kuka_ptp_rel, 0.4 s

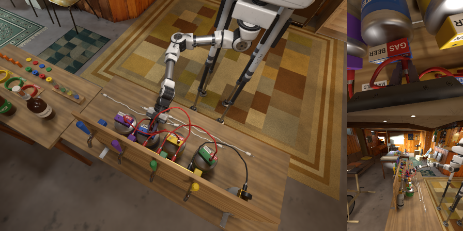R joints 73 80 -94 95 -128 40 -144, 899 -229 218, 79 -1 -61, 0 100 -1, 16. Torso joints 664. Base. Camera 1186 5 1085, -44 -17 -88, -45 89 5

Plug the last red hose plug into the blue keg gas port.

PTP_REL {A1 -0.18, A2 -0.14, A3 -0.05, A4 -0.28, A5 -0.18, A6 0.01, A7 0.15}
GRIP(28.4)
SET_base({forward -0.4, left -0.1, turn_left -0.02})
